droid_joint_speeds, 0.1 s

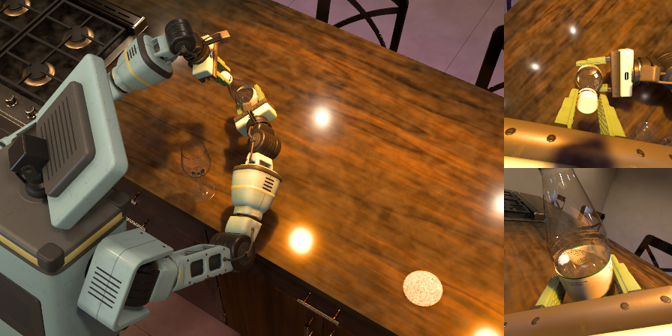R joints 62 13 -26 70 -102 37 -76, 715 -78 1039, 68 72 -14, 69 -55 48, 59. L joints 100 -10 -38 49 -137 93 162, 657 -49 1163, 37 -30 -88, -82 -54 -17, 30. Torso joints 476. Camera -327 -913 2600, 44 36 -82, 56 -83 -6

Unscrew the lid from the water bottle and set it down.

[0.00, 0.00, 0.00, 0.00, 0.00, 0.00, 0.00, 0.52, 0.00, 0.01, 0.00, 0.02, 0.01, 0.02, 0.01, 0.78, 0.000]
